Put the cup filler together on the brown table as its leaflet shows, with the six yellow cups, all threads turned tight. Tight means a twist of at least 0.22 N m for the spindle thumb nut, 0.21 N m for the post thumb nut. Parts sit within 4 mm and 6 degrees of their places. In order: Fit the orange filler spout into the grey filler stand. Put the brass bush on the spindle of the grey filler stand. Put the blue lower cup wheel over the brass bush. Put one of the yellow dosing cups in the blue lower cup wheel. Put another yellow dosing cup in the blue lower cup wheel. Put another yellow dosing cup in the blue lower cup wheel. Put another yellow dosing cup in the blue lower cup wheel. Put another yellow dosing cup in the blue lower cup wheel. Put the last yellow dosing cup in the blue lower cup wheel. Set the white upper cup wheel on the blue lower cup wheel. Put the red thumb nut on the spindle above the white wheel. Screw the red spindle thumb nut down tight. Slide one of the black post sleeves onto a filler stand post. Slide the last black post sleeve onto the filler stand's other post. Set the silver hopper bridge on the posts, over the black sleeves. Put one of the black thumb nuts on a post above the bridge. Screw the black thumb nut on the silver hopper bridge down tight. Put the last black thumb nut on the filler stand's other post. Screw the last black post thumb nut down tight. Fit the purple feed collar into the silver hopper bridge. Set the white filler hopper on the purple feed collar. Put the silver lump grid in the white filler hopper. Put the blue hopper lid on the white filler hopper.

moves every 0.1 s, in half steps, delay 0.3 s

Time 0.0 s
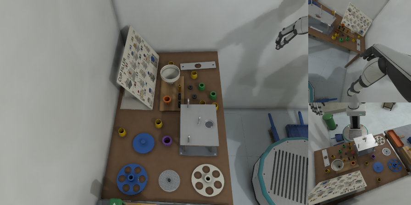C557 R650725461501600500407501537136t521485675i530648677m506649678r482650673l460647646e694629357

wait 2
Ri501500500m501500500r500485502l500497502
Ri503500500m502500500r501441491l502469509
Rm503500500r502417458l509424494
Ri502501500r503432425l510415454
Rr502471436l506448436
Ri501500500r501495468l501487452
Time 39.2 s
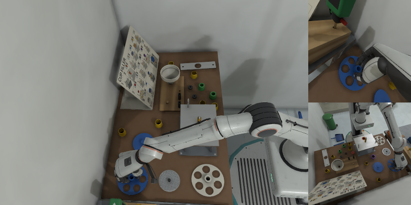C557 R441785331500600500401500488025t521542677i534589678m509588678r486557594l470555585e569683345

Rr500501496
Rr500501496l500501497
Rr500501496l500501497
hold
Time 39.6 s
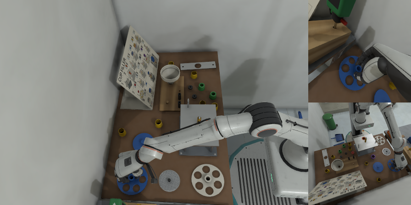C557 R441785331500600500401500488023t522544676i533589678m508588678r486557588l470557579e569683345

R502496502r500501496l500501497
hold
hold
R504474502r499502499l500501499
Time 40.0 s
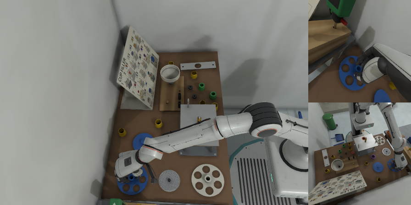C557 R441785331500600500401500488023t522544676i534589678m508588678r486558583l469558575e569683345

R504450504
R509422507t500511497r499502499l500500499
R517410512t500512497i499495498m500493497
R528402519t500513497i498494498
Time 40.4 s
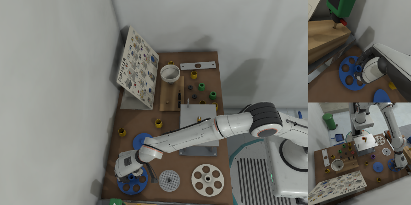C557 R441784331500600500401500488023t522544676i534589678m508588678r486559580l469559573e570682345

R541408528t501514496m500492497
R555416538
R562424542
R570434545498502498500
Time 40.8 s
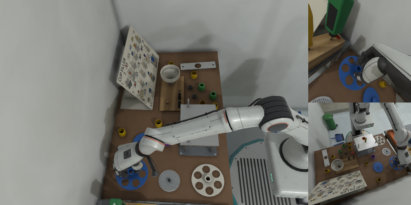C557 R443768333499600500401499488022t522544676i534588678m508587678r485561580l468560572e577674346

R573438549
R577444550
R579448552
R581452554
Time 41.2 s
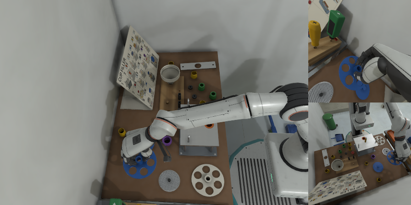C557 R457749342498600500401498489022t522544676i533589678m508587678r485561580l468560572e592663349

R581454554
R583458554
R583460554502502496500
R585462557
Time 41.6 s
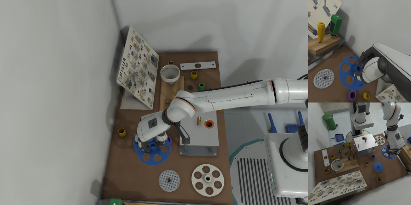C557 R474738352498600499401498489022t522544676i533589678m508587678r485561580l468560572e609654352

R585464555t499514496i499493498
R585468557
R587474557
R589480559
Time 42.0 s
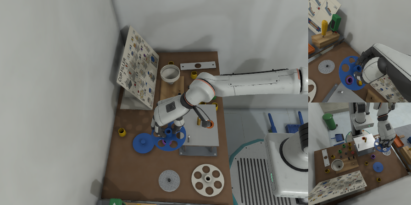C557 R492729364498600500400498490022t522544676i533589678m508587678r485561580l468560572e626650352

R589488559
R581508554
R570528547500502496500
R547538531
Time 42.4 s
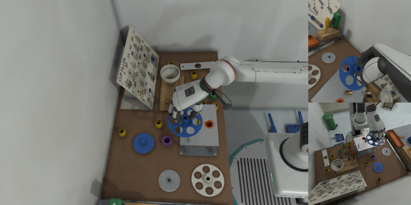C557 R508724374498600500400498490022t521544676i533589678m508587678r485561580l468560572e641649348

R523538514
R508526505
hold
hold
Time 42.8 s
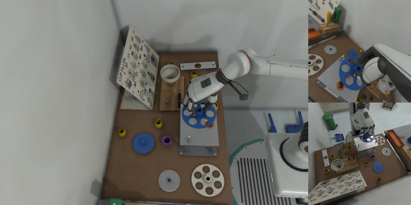C557 R525728385498600499400498491022t521544676i533589678m508587678r485561580l468560572e648650344

hold
hold
hold
hold
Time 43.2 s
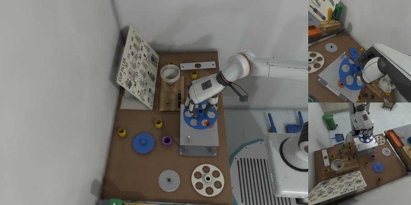C557 R526732385499600500400499491022t521544676i533589678m508587678r485561580l468560572e648650344

R500500500
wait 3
R500500500500498500500
R500504498500494502500
R500508496500490502500
R502510498
R502512500
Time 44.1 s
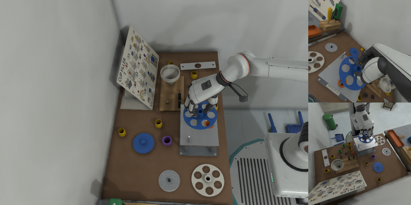C557 R526732385500600500400500490022t521544676i533589678m508587678r485561580l468560572e647649344

R502512500
R500510500
R500510500
R500510500
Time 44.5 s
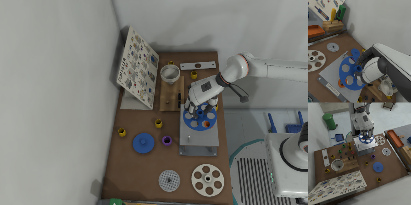C557 R526734385499600500401499486022t521544676i533589678m508588678r485561580l468560572e647649345

R502508500
R502504500
R502504500
R500504500
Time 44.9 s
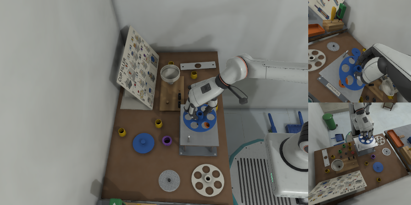C557 R526737385499600500401499486022t521544676i533589678m508588678r485561580l468560572e646649345

R500504500
R500504500t501513497
R502506500
R502508500
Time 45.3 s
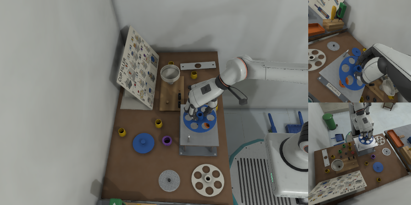C557 R526738385499600500401499486022t521544676i533589678m508587678r485561580l468560572e646649345

R502510500
R500510500
R500510500
R500510500
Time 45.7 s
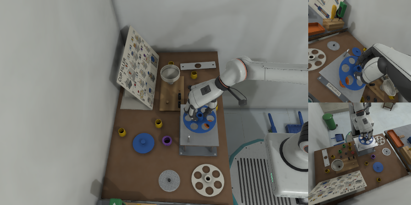C557 R526740385499600500401499486022t521544676i533588678m508587678r485561580l468560572e645649345

R502510500
R502510500
R502510500
R500510500
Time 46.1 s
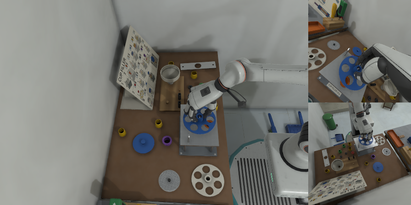C557 R526742385499600500401499486022t521544676i533588678m508587678r485561580l468560572e645649346

R500510500
R500510500
R502510500
R502510500
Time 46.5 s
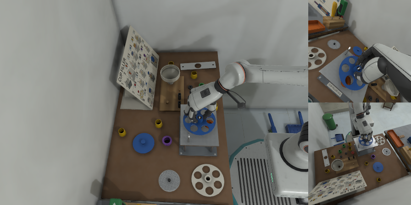C557 R526745385499600500401499486022t521544676i533588678m508587678r485561580l468560572e644649346

R502510500
R500510500
R500510500
R502510500
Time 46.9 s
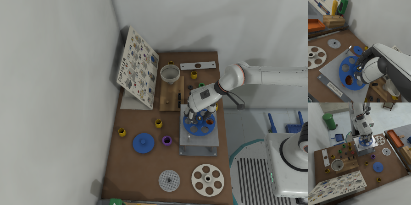C557 R526747385499600500401499486022t521544676i533588678m508587678r485561580l468560572e643649347

R502510500
R500510502
R500508500
R502508500
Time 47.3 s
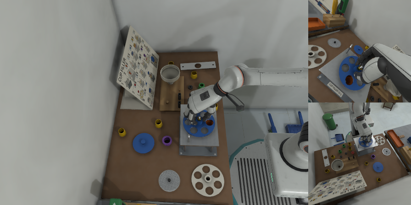C557 R526749385499600500401499486022t521544676i533588678m508587678r485561580l468560572e642649347

R502506500
R502504500
R500502500
R500502500
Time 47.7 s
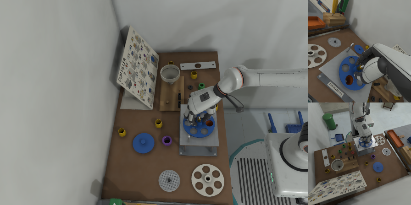C557 R526752385499600500401499486022t521544676i533588678m508587678r485561580l468560572e642649348

hold
R502500500
hold
hold
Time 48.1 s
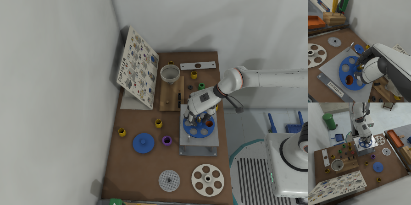C557 R526753385499600500401499486022t521544676i533588678m508587678r485561580l468560572e641649348

Rt500508498i500496499m500495498
Rt500501500i500499500m500499500
Rt500499500i500501500m500501500
Rt500499500i499502500m500502500
Rt500498500i500502500m500502500
Rt500498500i500503500m500502500
Rt500494500i500506500m500507500r500499502l501498503
Rt500496500i500504500r501495505
Rt500497500r500498508l501497508
Rr500499505l500499505
R500490500r500500503l501499503
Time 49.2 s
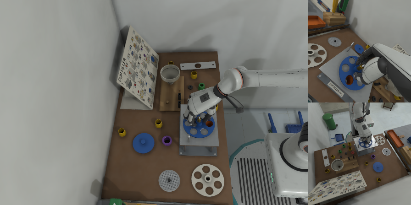C557 R526753385499600500401499486029t521541677i533592678m508591678r485561580l468559572e641649348

R500470500r500500503l501500502
R502448500t500496500i500504500m500503500r500500503l501500502
R500426500t500494500i500506500m500506500r500500503l500500502
R505418507500504500500r500500503l500500503
